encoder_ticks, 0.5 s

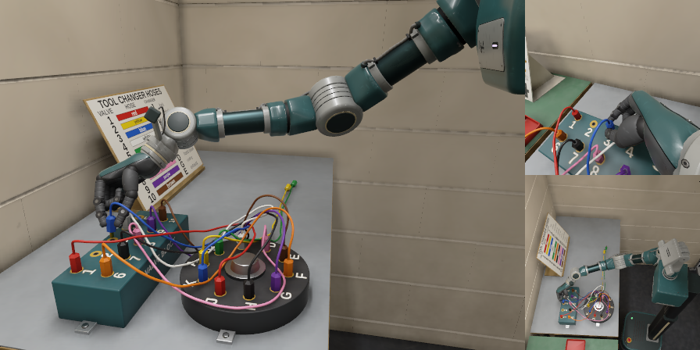R joints 49 7 -46 49 70 -43 11, 680 93 111, -18 61 -77, 97 25 -3, 3, tips 12 34 125, 17 57 126, 6 45 62, -10 43 55, -22 42 51. Torso joints 869. Base. Camera 223 578 404, 31 -90 -32, -95 -32 1
2604,2133,1527,2604,2843,1556,2174,3,12,34,125,17,57,126,6,45,62,-10,43,55,-22,42,51,869,0,0,2048

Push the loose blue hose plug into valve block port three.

2601,2123,1532,2577,2854,1567,2145,0,16,51,120,19,40,120,6,45,63,-10,43,55,-21,41,51,869,0,0,2048
